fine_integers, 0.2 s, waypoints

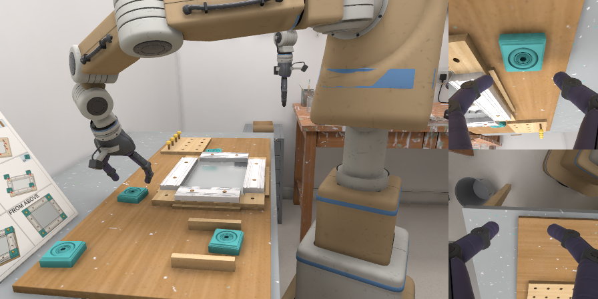R 356 -347 171, 0 0 -100, -40 92 0, 57, tips 0 -37 146, 0 37 147. L 493 332 72, 13 -41 -90, 95 31 0, 72, tips 0 44 146, 0 -44 146. Base. Camera -98 830 374, 51 -81 -30, -85 -52 -3
35611,-34718,17064,6423,-30713,-25,5734,0,-3705,14587,0,3689,14661,49308,33156,7222,16162,22317,-3694,7157,0,4423,14581,0,-4394,14643,0,0,0

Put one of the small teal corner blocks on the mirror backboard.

35606,-34734,17061,6418,-30716,-29,5728,0,-3634,14587,0,3674,14660,49335,33210,6522,16266,22259,-3727,7194,0,4497,14575,0,-4438,14639,0,-1,0
